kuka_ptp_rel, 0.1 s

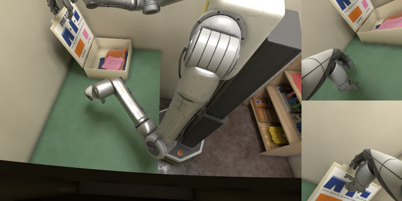R joints 59 13 -42 85 11 -75 49, 793 34 1214, 31 5 -95, 93 18 32, 49, tips 13 18 134, 25 83 135, 7 84 135, -11 84 131. L joints 2 25 -23 112 10 -67 22, 538 254 900, 0 0 -100, -98 17 0, 48, tips 13 -18 134, 25 -83 135, 6 -83 135, -11 -84 131. Torso joints 913. Base. Camera 112 554 1654, 17 -47 -87, -92 -39 3

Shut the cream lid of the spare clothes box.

R: PTP_REL {A1 1.33, A2 -0.67, A3 0.03, A4 -2.81, A5 1.14, A6 1.14, A7 -0.77}
R: GRIP(49.5)
L: GRIP(48.8)
